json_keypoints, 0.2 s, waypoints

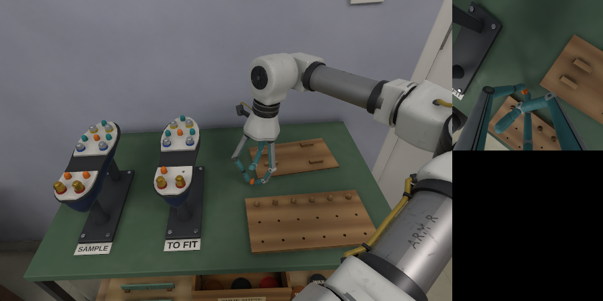R 589 -222 29, -8 14 -99, 13 -98 -15, 33, tips 0 -11 200, -38 -22 122, -12 7 201. Base. Camera 88 -177 590, 74 3 -67, -2 -100 -6
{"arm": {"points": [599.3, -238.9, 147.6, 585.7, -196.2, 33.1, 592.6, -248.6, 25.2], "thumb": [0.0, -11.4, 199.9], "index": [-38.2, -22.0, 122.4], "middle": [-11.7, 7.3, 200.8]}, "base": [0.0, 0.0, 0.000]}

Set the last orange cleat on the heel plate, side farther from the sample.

{"arm": {"points": [641.1, -255.9, 128.6, 592.8, -205.8, 28.9, 593.5, -243.1, 17.5], "thumb": [0.0, -6.9, 198.3], "index": [-38.3, -22.0, 122.5], "middle": [-7.5, 1.0, 198.8]}, "base": [0.1, 0.1, 0.000]}
